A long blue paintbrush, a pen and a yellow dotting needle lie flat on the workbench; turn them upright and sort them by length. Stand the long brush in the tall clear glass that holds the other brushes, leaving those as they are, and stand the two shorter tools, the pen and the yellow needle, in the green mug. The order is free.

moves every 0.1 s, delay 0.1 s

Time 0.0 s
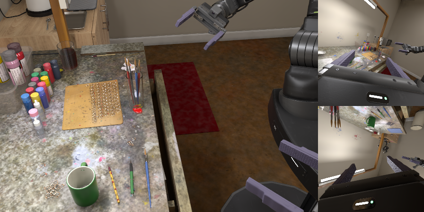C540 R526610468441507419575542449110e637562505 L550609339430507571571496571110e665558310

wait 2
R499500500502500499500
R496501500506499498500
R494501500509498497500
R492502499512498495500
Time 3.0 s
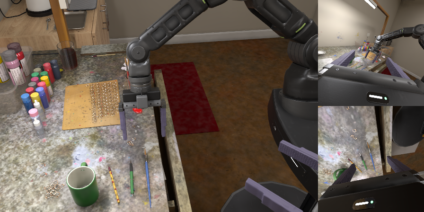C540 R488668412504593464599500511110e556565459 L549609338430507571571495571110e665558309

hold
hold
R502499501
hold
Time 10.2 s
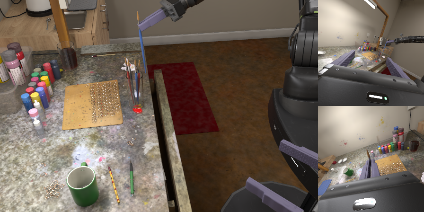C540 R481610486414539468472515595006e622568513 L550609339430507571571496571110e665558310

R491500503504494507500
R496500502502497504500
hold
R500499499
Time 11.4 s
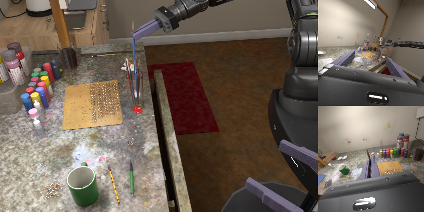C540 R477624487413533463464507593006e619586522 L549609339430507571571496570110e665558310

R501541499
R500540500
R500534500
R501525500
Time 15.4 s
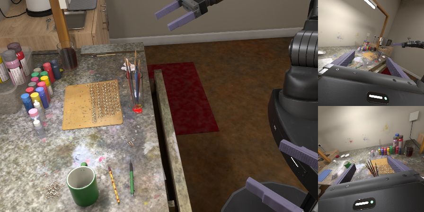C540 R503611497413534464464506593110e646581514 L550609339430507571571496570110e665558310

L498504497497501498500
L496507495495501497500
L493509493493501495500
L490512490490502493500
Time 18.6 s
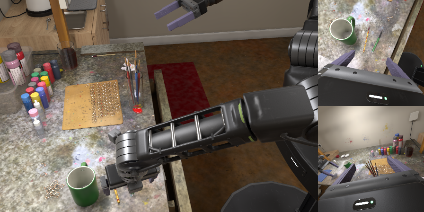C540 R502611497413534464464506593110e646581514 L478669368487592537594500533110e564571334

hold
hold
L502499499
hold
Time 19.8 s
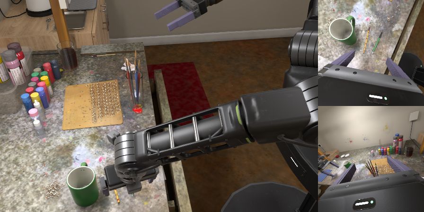C540 R502611497413534464464506593110e645580514 L477671369488592537594499533103e561576335

L487522506500500501460
L487522506500500501460
L488523506500500501460
L490523506500499501460
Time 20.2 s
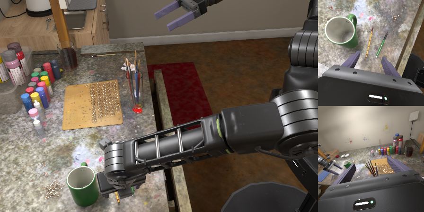C540 R502611497413534464464506593110e646580514 L470681372488592537595499533067e556587339

L494519504500499501468
L496513502
L498506500
L500502499500500500500
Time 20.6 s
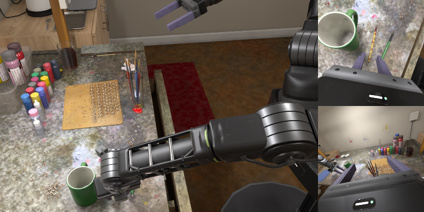C540 R502611497413534464464506593110e646581514 L468689374487592537594499533031e553593340

L501499499
hold
L501500500
L501505501
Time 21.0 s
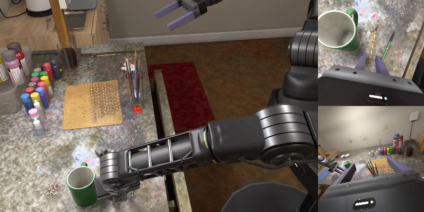C540 R502611497413534464464506593110e646581514 L468689374487592537594499533030e553593341

L500509502
L500509501
L501506500
L501503500
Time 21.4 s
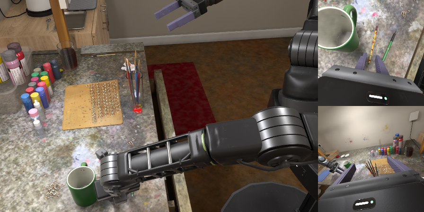C540 R502611497413534464464506593110e646581514 L467692374488592537594499533030e553595341

L501501500
hold
L501501500500500500470
hold
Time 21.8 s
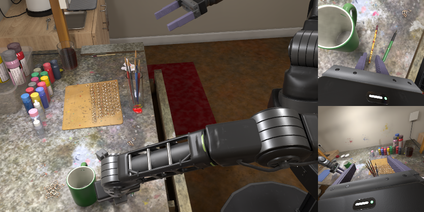C540 R502611497413534464464506593110e645581514 L467693374487592537594500533030e553595341

hold
hold
hold
hold
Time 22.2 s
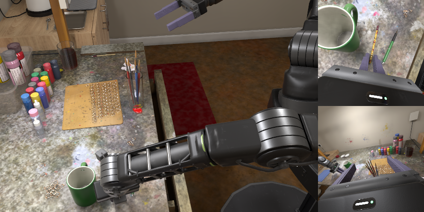C540 R502611497413534464464506593110e646581514 L467693374487592537594500533007e553595341

hold
hold
hold
hold
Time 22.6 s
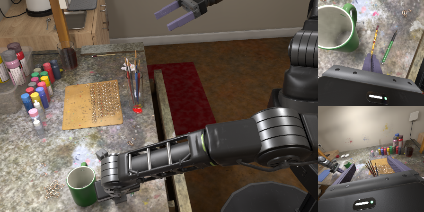C540 R502611497413534464464506593110e646581514 L467693374487592537594500533005e553595341

L501491499499501500500
L501480499498502501500
L499470498492504502500
L499467496487507502500
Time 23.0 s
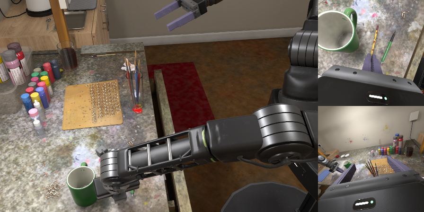C540 R502611497413534464464506593110e646581514 L467687374487593534595502531005e554590343

L497466496484508502500
L496467496484508503500
L495467496484508503500
L494468496484508503500
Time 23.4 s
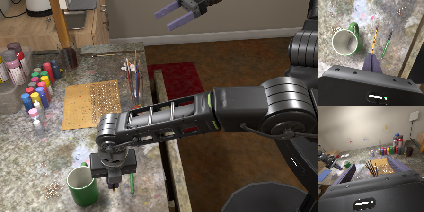C540 R502611497413534464464506593110e646581514 L466673373486598514598512518005e556583353

L493469496484508503500
L492470496483508503500
L492472496483508503500
L492474496484508503500
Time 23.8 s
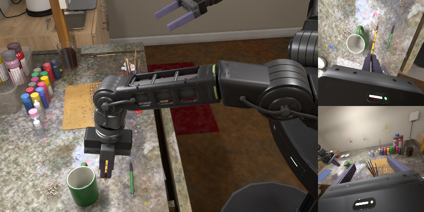C540 R502611497413534464464506593110e646580514 L462659371481598491598519502005e557582362

L492474495484508503500
L493475495484508503500
L495477495484508503500
L495479495484508503500
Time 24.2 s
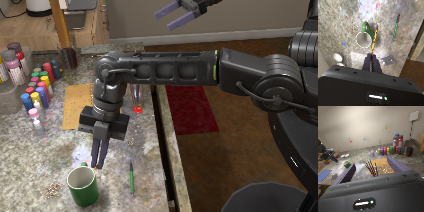C540 R502611497413534464464506593110e646580514 L458648370474592471596522485005e558584369

L495480495484508503500
L494481495484508503500
L493483496484508503500
L492484496484508503500
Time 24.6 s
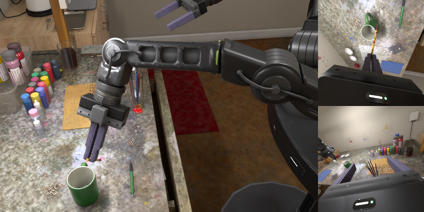C540 R502611497413534464464506593110e646580514 L455640368466582453592520468005e560585375

L491485497484508503500
L490487497484508504500
L488489498484508504500
L488491498484508503500
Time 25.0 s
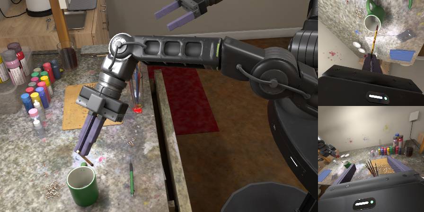C540 R502611497413534464464506593110e646580514 L451633367455566440587515452005e561587380

L487492499484508503500
L487494500485508503500
L490496502488507503500
L494498501492505502500
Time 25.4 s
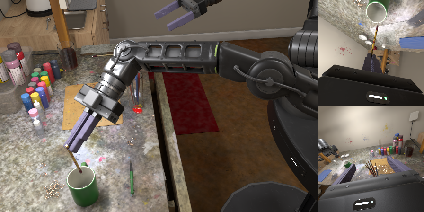C540 R502611497413534464464506593110e646580514 L444631367446550432580506440005e561591384

L498499500496502501500
L500500499
hold
hold
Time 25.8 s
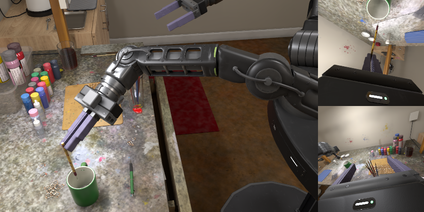C540 R502611497413534464464506593110e646580514 L443631368443545431578503437005e561592385

L502507499
L502516499
L501526499
L501534499
